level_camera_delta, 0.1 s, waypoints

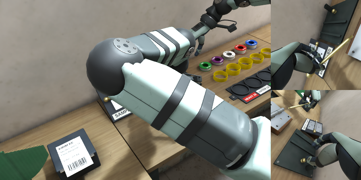R 159 512 788, -14 99 -7, -95 -15 -28, 30, tips 13 18 104, 20 61 105, 5 61 105, -9 34 56. L 5 523 596, -26 96 -4, 23 2 -97, 1, tips 11 -24 106, 19 -37 99, 3 -38 98, -8 -34 56. Base. Camera 646, -7 65 76, 99 10 0

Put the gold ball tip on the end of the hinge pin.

R479528501501474504499t500500500m500501500r500500500 L478529455488480479499t501484495i498503498m501504498r500500500 B500500500
